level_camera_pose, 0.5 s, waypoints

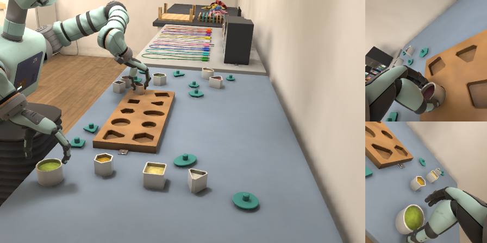R -279 398 644, 1 100 0, 100 -1 -7, 71, tips 13 -2 104, 18 81 105, 4 81 105. L -137 415 1178, 0 100 1, -88 0 -48, 27, tips 14 -18 104, 18 -57 105, 4 -58 105. Base. Camera 463, 2 42 91, 100 -5 0
R430599411501600500600499493071t500500500i500500500m500500500 L466604544500600501412500452027t500500500i500500500m500500500 B500500500

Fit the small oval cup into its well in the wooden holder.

L466608544499600501412500452012t501475492i500517494m500508497
